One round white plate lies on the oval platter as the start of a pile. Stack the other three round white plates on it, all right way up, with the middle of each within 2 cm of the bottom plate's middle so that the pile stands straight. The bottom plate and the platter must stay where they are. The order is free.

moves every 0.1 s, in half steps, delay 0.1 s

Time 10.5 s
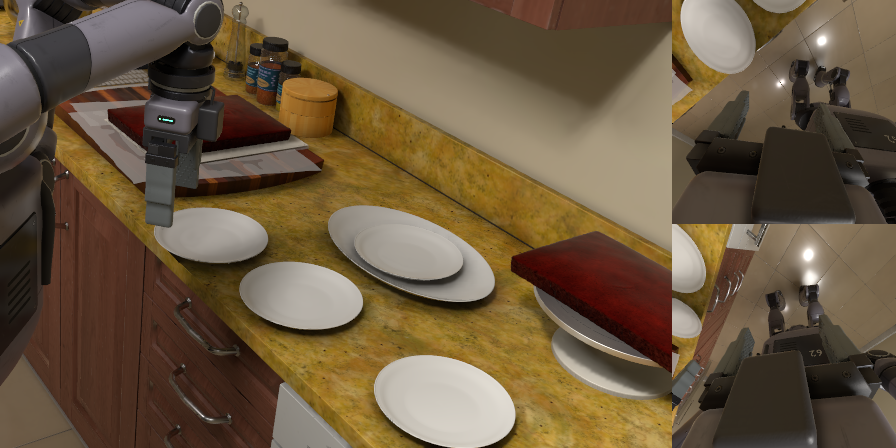C527 R468616474501600501487501401094e422582422 L456626544500600500487500401094e402592587

hold
R500496500 L500496500
R500484500e500484500 L500484500e500484500
R500468500e500466500 L500468500e500466500
R500454500e500456500 L500454500e500456500
R500446500e500458504 L500446500e500454496
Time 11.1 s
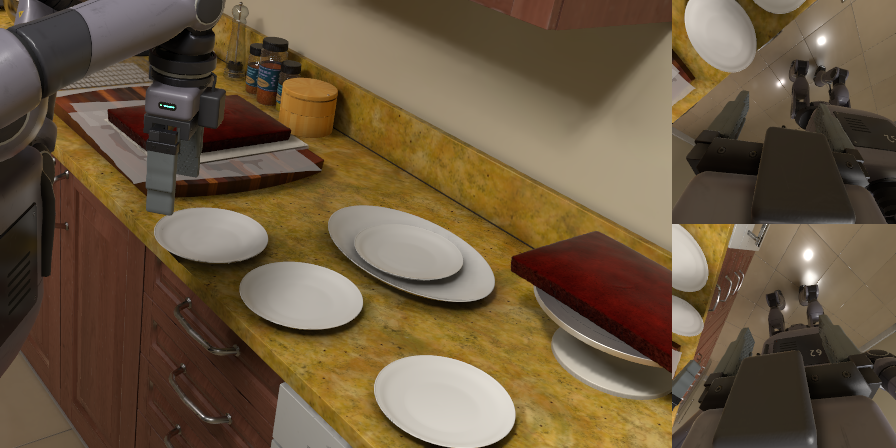C527 R468611474501600501487501401094e422579422 L456621544500600500487500401094e402589587

R500452500e501460503 L500450500e501456498
R500456500e502460501 L500456500e500458500
R500460500e500458500 L500462500e500460500
R500460500e500458500 L500460500e500458500
R500460500e500458500 L500458500e500458500
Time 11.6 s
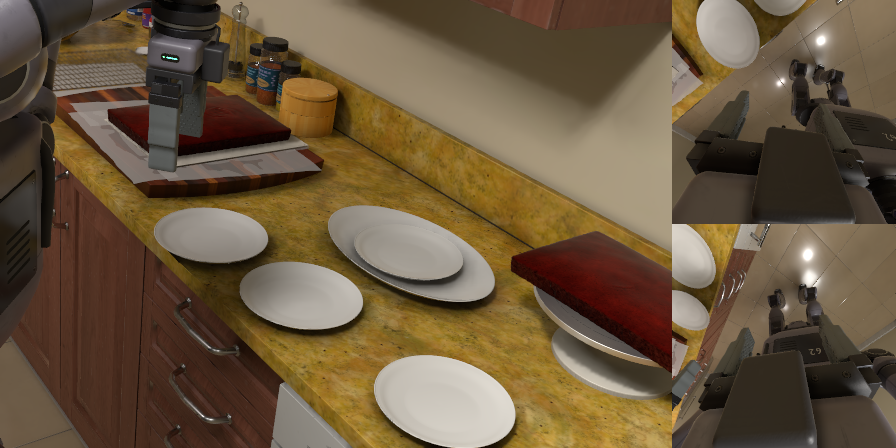C527 R468599474500600501487501401094e422568422 L456609544500600500487500401094e402577587

R500460500e500458500 L500460500e500458500
R500464500e499458497 L500466500e499460502
R500476500e498460495 L500476500e500466504
R500490500
hold
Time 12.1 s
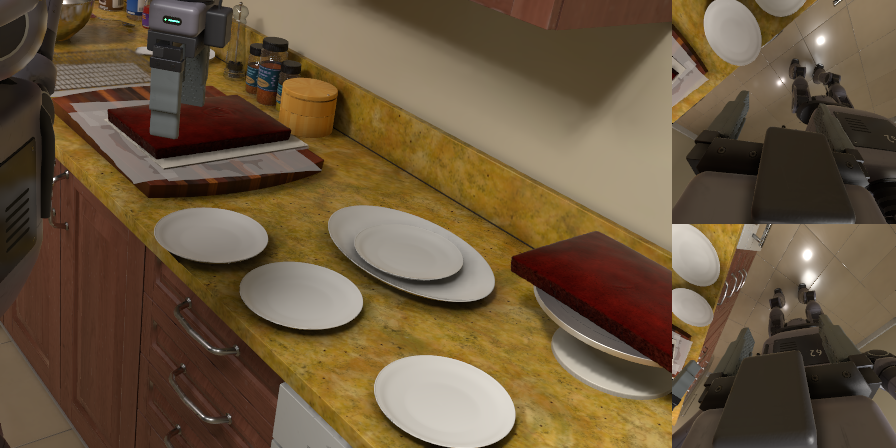C527 R468590474501600501487501401094e422557422 L456600544500600500487500401094e402567587

hold
hold
hold
L509498509493496497476
L520496518485492493460
L531494529475490491460
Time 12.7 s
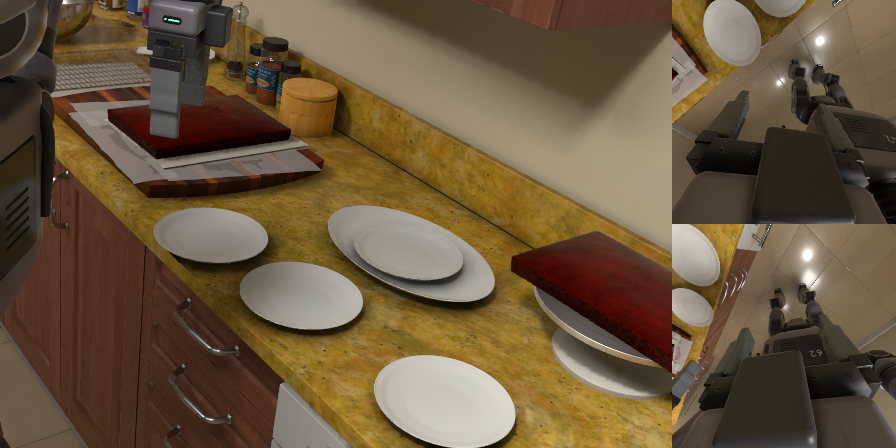C527 R468590474501600501487501401094e422556422 L457600545501600498488498401094e402567588

L536494536470486489460
L541496540468484488460
L545500542468484488466
L548504544468484488500
L549508546468484488500
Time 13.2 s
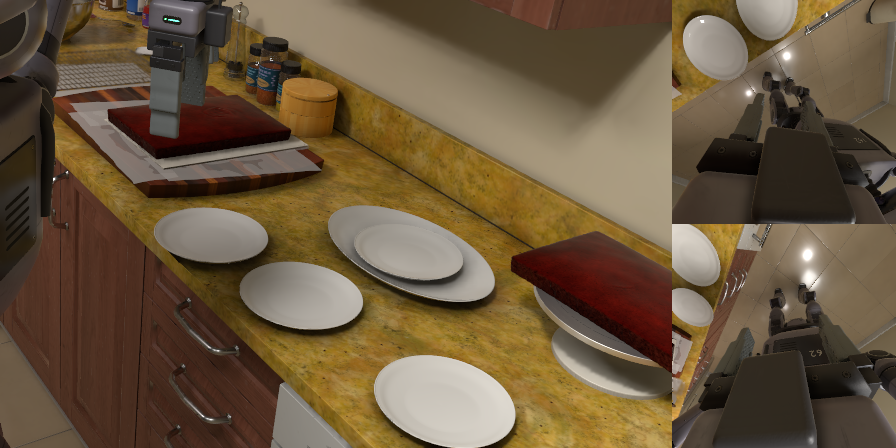C527 R468590474501600501487501401094e422556422 L467599554513595473499473404046e403580599

L549514546467484490500
L554518546465484491500e513570530
L558524546467484491500e517572525
L561532545467484491500
L567544541465484495500
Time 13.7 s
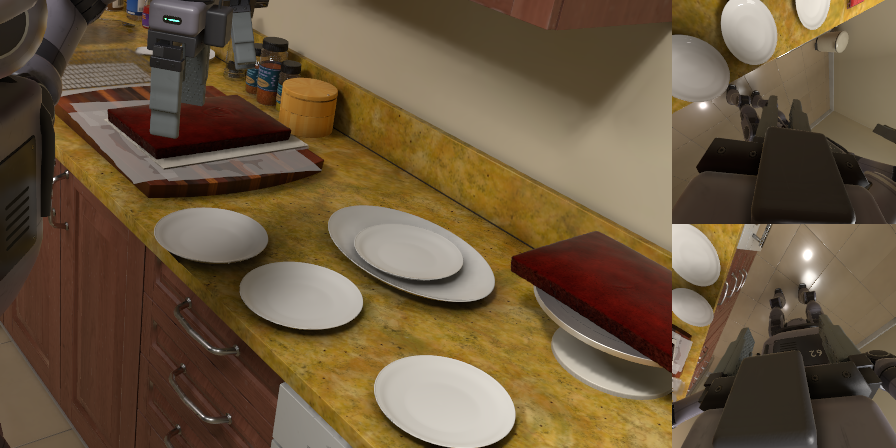C527 R468590474501600501487501401094e422556422 L481603567527581448508444418020e407598608

L574554536467484496500e528574511
L579562525468484499500e523546504
L581566515470486499500
L582572502473488501500
L581576491477490503500
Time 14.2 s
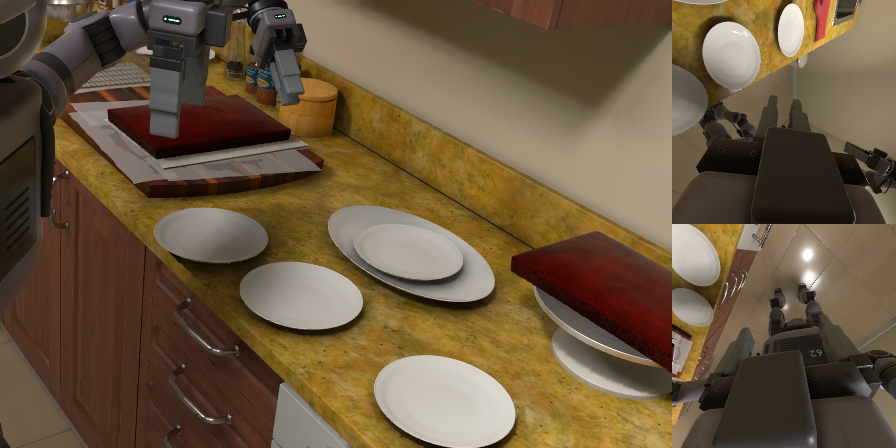C527 R468590474501600501487501401094e422556422 L500617575538561430516421440020e415617610

L578576478479492504500
L577574467483494503500
L573570456488496503500
L569568445489498504500
L566564437492500503500
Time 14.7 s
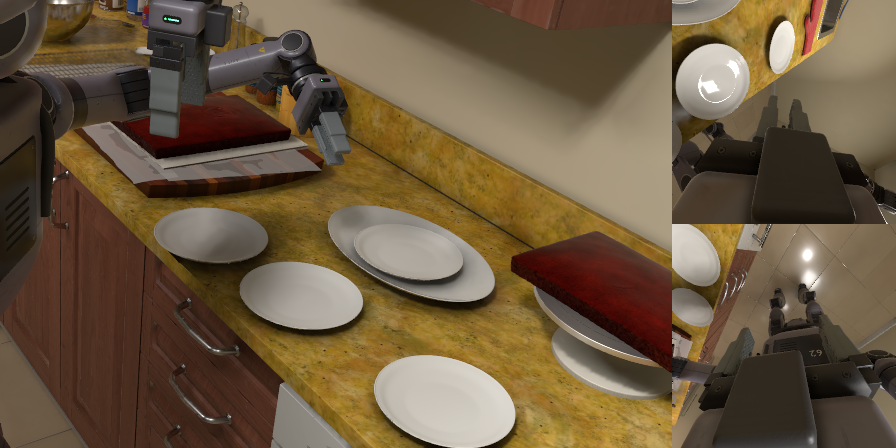C527 R468590474501600501487501401094e422556422 L521637569540549422522413457020e431636604

L562562431496502505500
L558558425
L554554419502502501500
L548548412504504500500
L546542407507506499500
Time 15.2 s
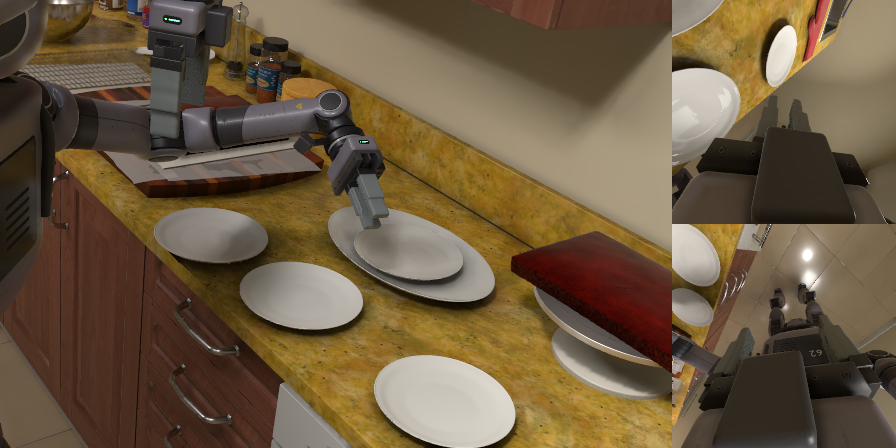C527 R468590474501600501487501401094e422556422 L537653550538547420524412460020e447646591

L543540405509506500500
L539544408509506500500
L534562425507504499500
L525578445505504498500
L513576471
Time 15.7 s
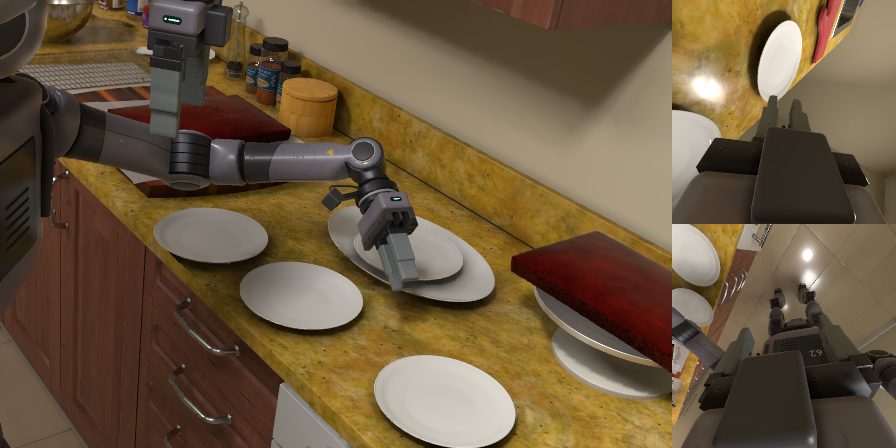C527 R468590474501600501487501401094e422556422 L549666526533552421521415452020e459649576

L505560489
L501532498
L500510500
L500500500
hold
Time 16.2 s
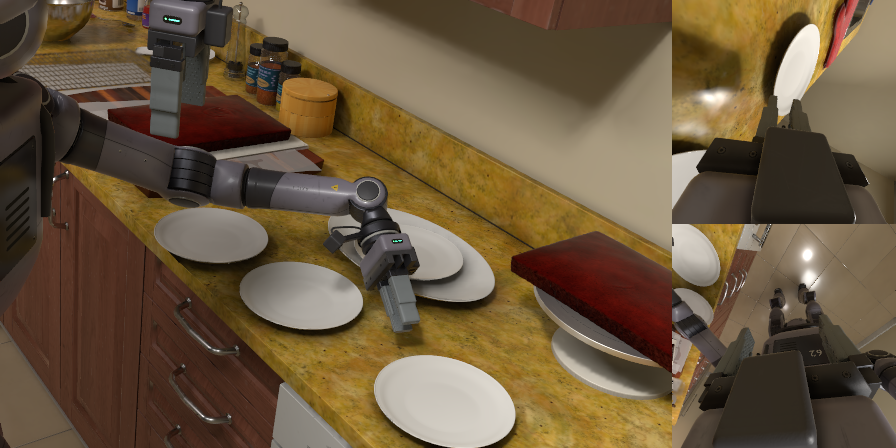C527 R468590474501600501487501401094e422556422 L551679522533553422520415451020e461653571

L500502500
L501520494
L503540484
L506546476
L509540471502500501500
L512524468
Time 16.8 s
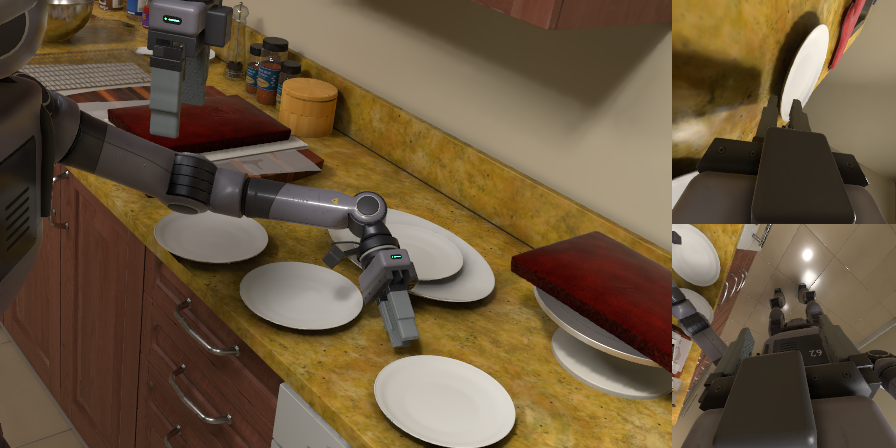C527 R468590474501600501487501401094e422556422 L551685519533553422520415451020e461655568

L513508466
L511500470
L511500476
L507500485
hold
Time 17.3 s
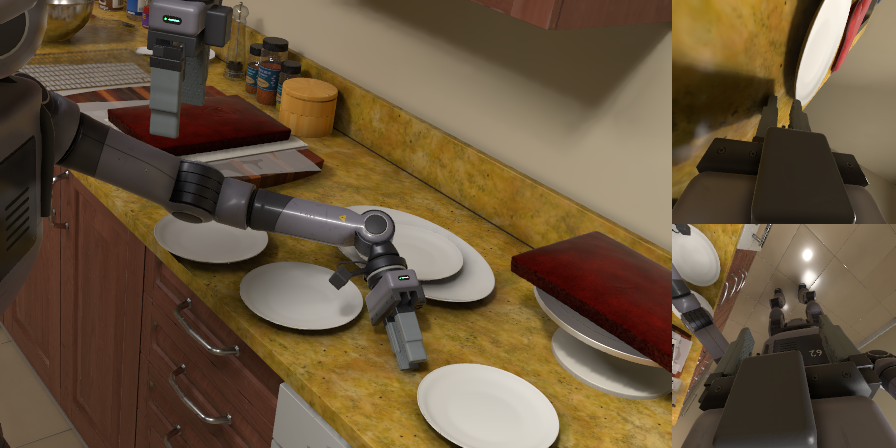C527 R468590474501600501487501401094e422556422 L554688511532553422520415451020e465655561

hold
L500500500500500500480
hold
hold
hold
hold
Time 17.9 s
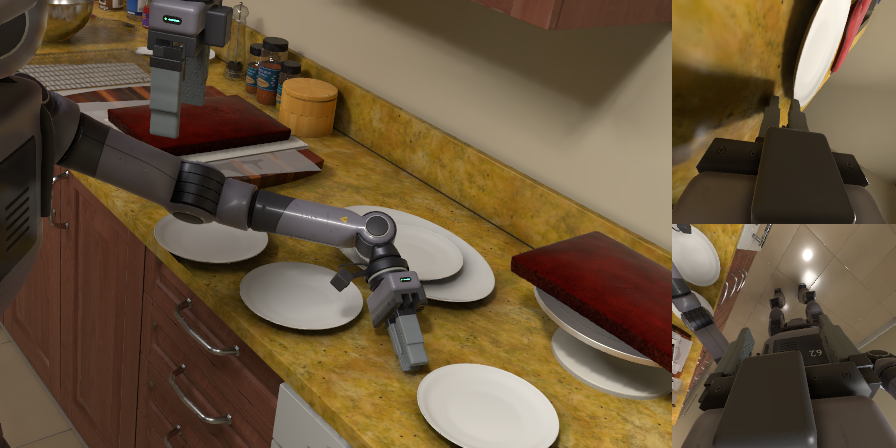C527 R468590474501600501487501401094e422556422 L555688511533554422521416451000e465655561

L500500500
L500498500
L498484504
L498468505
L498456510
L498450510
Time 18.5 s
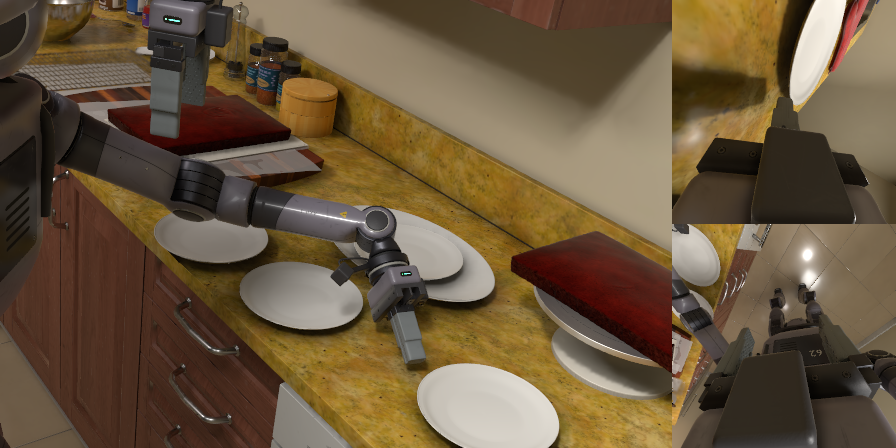C527 R468590474501600501487501401094e422556422 L554685512533554422521416450000e465654562

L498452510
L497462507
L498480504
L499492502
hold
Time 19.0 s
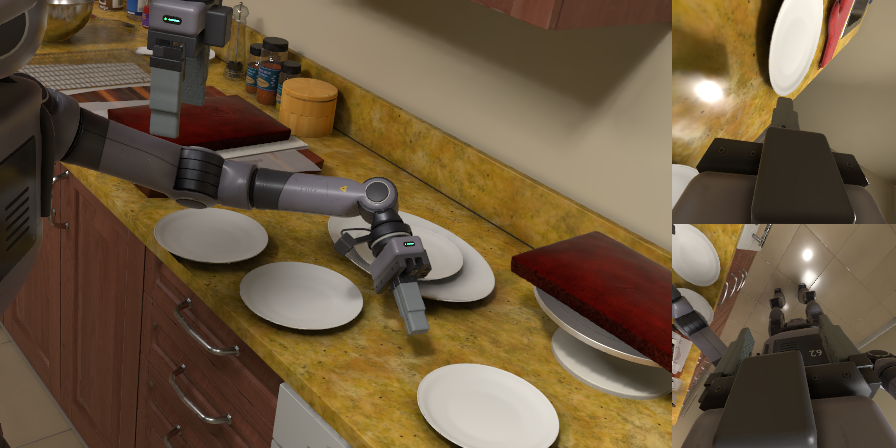C527 R468590474501600501487501401094e422556422 L554675514533554422521416450000e464651566

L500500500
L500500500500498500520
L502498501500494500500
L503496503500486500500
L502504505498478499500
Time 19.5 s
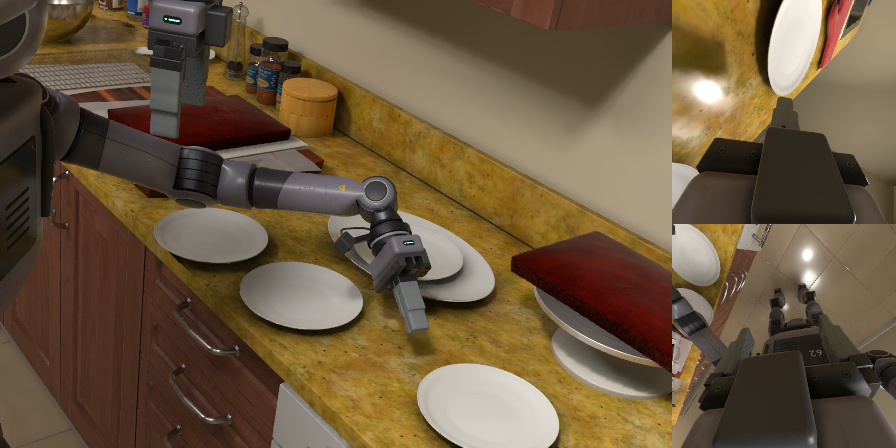C527 R468590474501600501487501401094e422556422 L554674514534554423522416451000e464651567

L502512505498472499500
L505518504500468500500
L505518504500470500500
L503516503498476499500
L501512503498484499500
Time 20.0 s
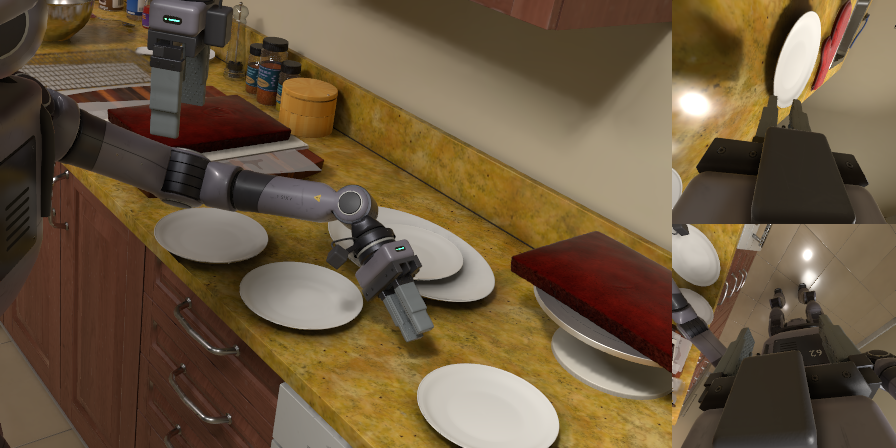C527 R468590474501600501487501401094e422556422 L555677515552553433533415458020e458655574

L501508503500492500500
hold
hold
hold
L506514492
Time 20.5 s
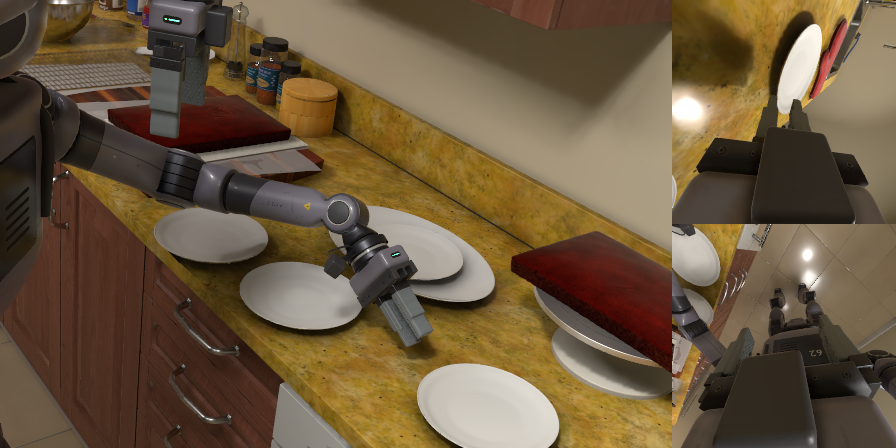C527 R468590474501600501487501401094e422556422 L555679516557553437536415461020e456656575

L512530483
L516540479500498500500
L519540478
L520530476
L520516476
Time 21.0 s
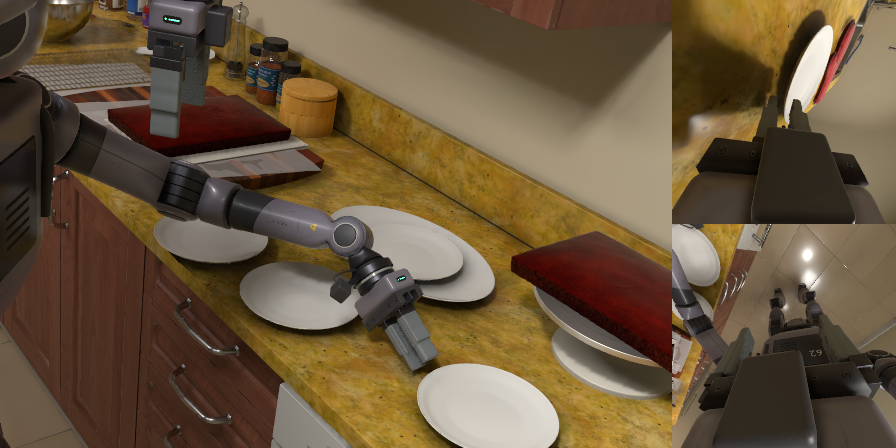C527 R468590474501600501487501401094e422556422 L559688511557553438536415461020e458659569

L521506479
L519502478
L518502480
L515502482
hold
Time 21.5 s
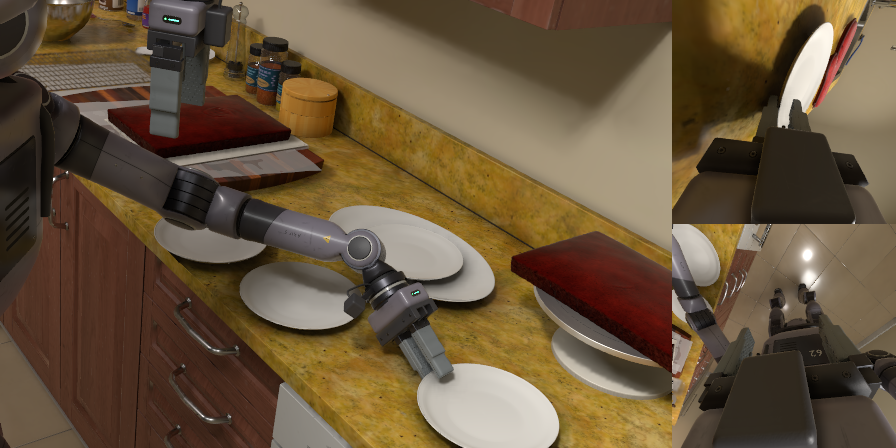C527 R468590474501600501487501401094e422556422 L564688505558553438536415461019e463658561

L504502495501500498480
hold
hold
hold
hold
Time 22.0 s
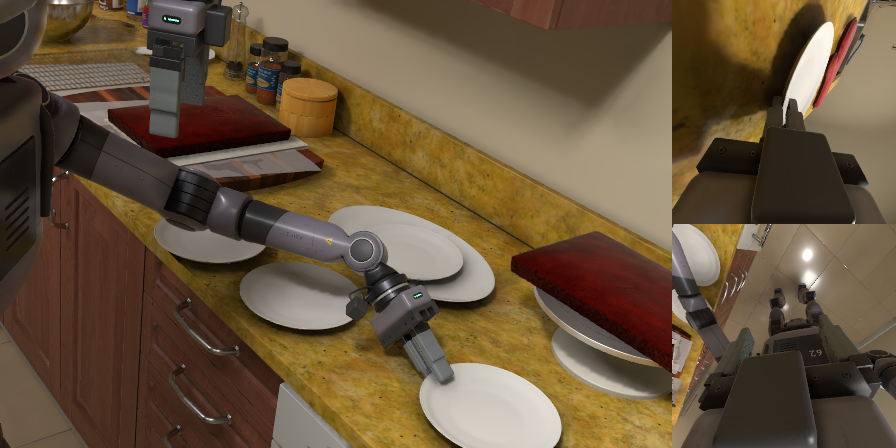C527 R468590474501600501487501401094e422556422 L564689505558553438535415461004e463658560

hold
L499490502
L498474505
L496458509
L495450511
L498442510
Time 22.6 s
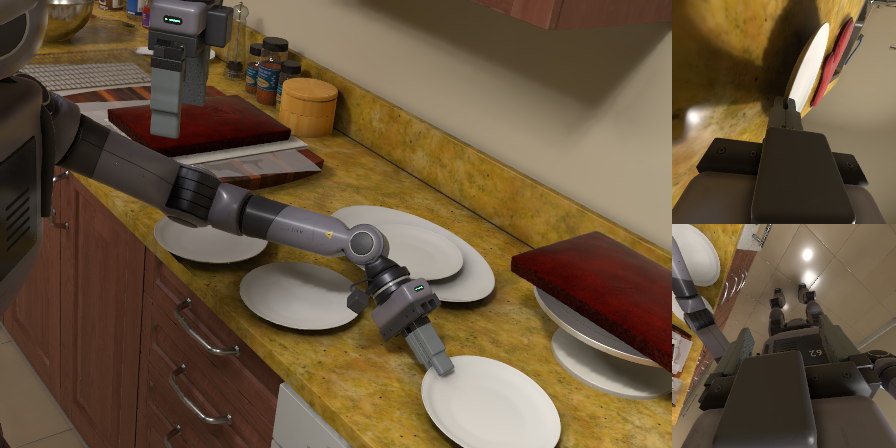C527 R468590474500600501487501401094e422556422 L564685506557554438536416460004e463656562

L497450507
L498466505496500498500
hold
L501494503
hold
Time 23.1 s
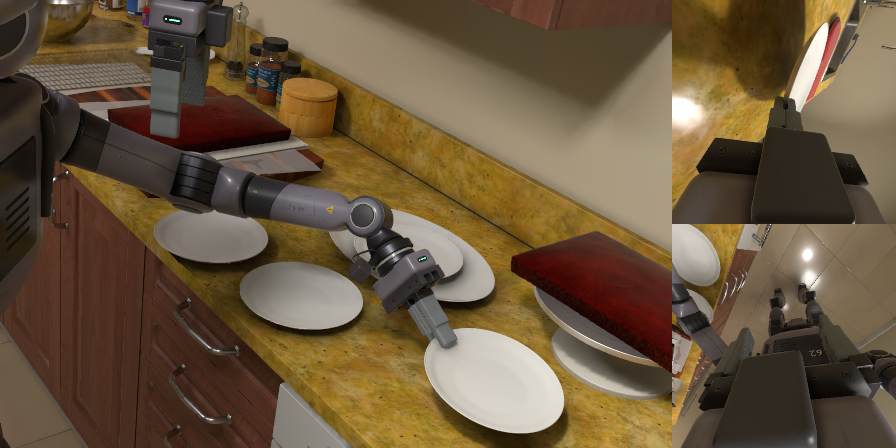C527 R468590474500600501487501401094e422556422 L563675507557554438536416461004e464653565

hold
L498498499497500497500
L498498504
L493496521499492497500
L486492542498484499500
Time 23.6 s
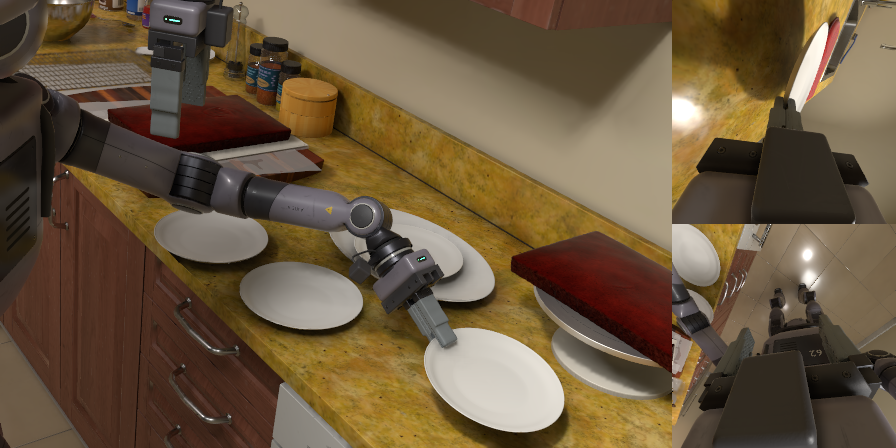C527 R468590474500600501487501401094e422556422 L563675508558553438536415461004e463653566

L476494568496476498500
L469494589496470498500e447506573
L466492599499466497500e441502572
L464492598499464497500
L464494598498464499500
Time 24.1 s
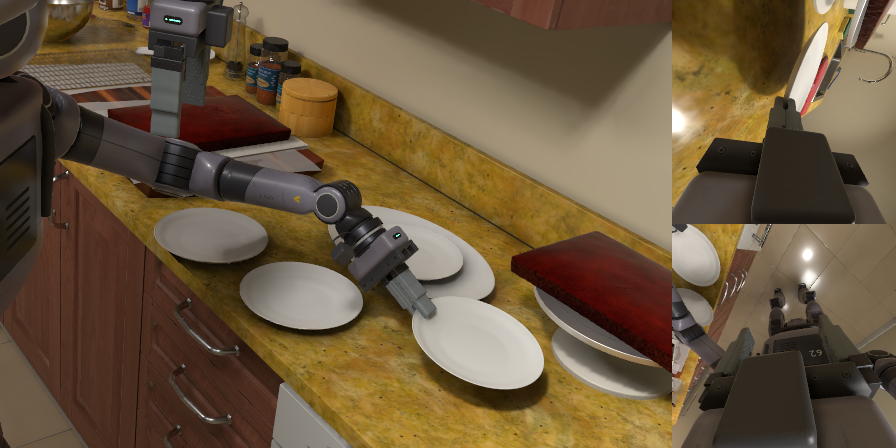C527 R468590474500600501487501401094e422556422 L557674527571553453544415471004e452654582

L464494600498464499500
L465494601498464499500
L465496603499464497500
L465498603499464497500
L465500603498464499500
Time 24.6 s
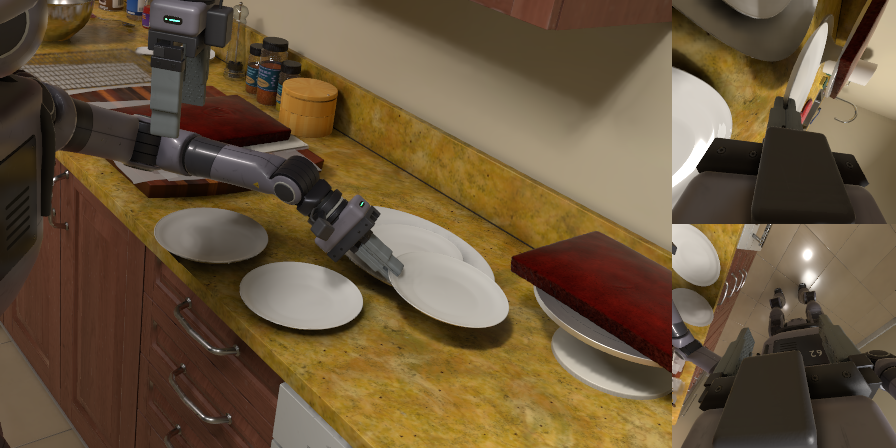C527 R468590474500600501487501401094e422556421 L547673553583552480551415488004e437651596

L463500602498464499500
L462500604501464498500
L463502602501464498500
L469506598500466500500
L487520573500476500500
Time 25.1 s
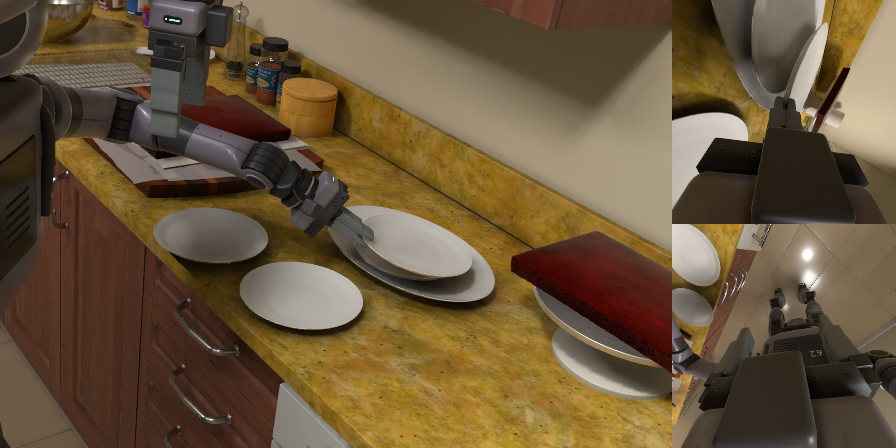C527 R468590474500600501487501401094e422556421 L537674580585552508552415505004e424643605

L508532545500486500500
L519536522
L520526509501498498500
L512514503
hold
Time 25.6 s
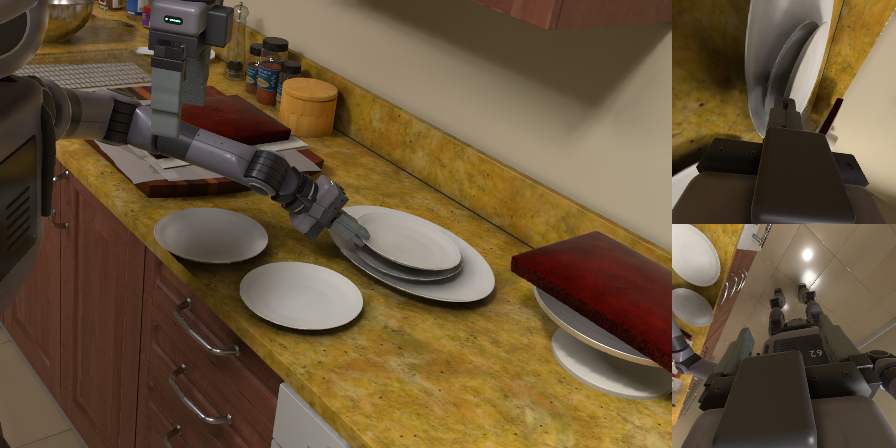C527 R468590474500600501487501401094e422556421 L538681591583554518552416512004e424646604

hold
hold
L500500500503500499516
hold
L500498500
hold
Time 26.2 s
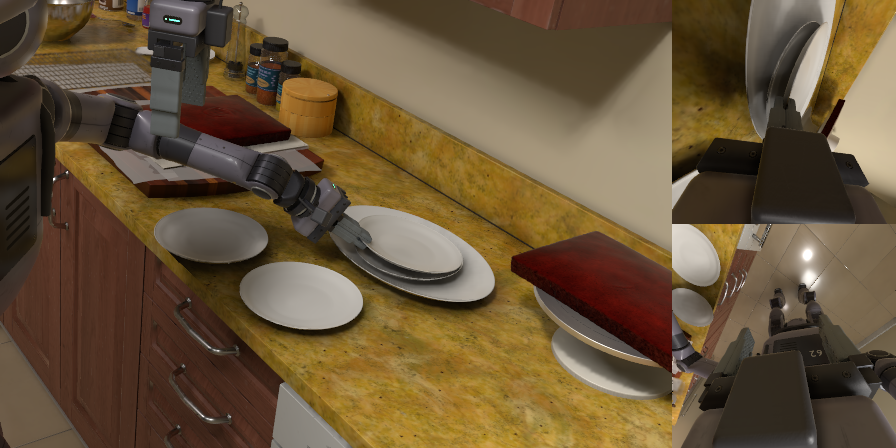C527 R468590474501600501487501401094e422556421 L538682591582554518552416512004e424647603

hold
hold
hold
hold
L502500501499500508500
L504500502497500516500
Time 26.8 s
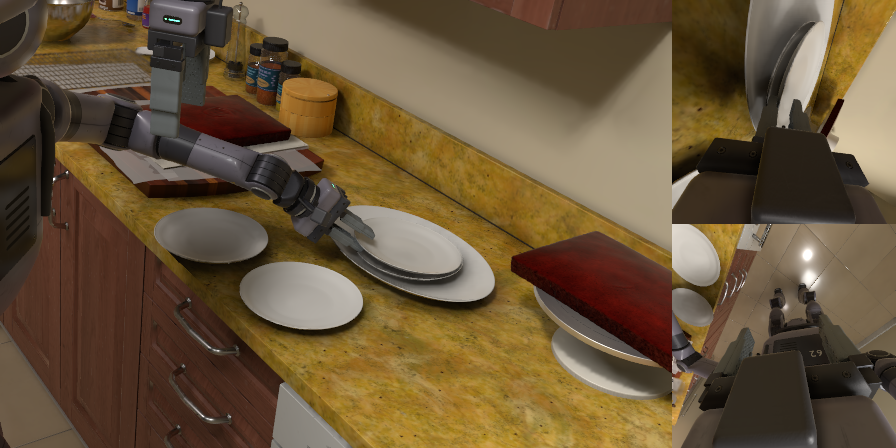C527 R468590474501600501487501401094e422556421 L538682591582554518552416511020e424647603

L505500502496500524500
L505502502495500531500
L505500502493500534500
L502500501492500536500
L498500499493500534500
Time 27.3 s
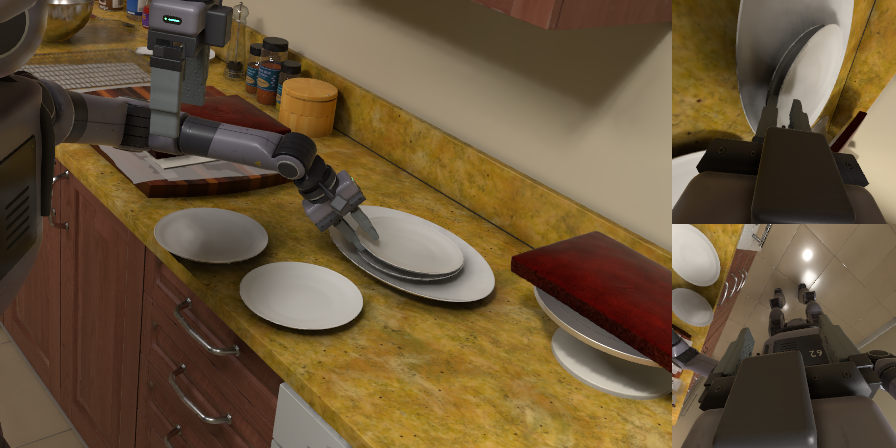C527 R468590474501600501487501401094e422556422 L539682592566574515572433515020e432646601

L495496498495500531500
L476478496
L455458493501502498500
L434462501500508485500
L423478505499516482500
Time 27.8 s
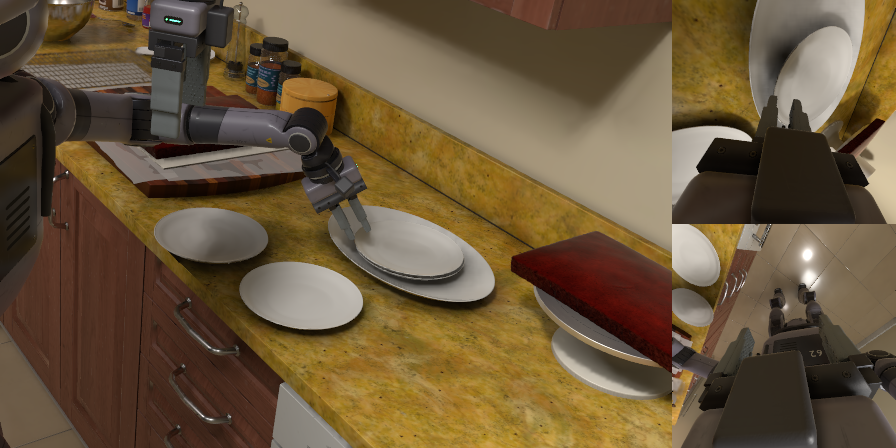C527 R468590474500600501487501401094e422556422 L533676591555583512581444516020e435643600

L423488505499520482500
L428494500498520484500e422334526
L425498501498520486500e437344502
L415498508498520486500e438368487
L403498511497522483500e428398480
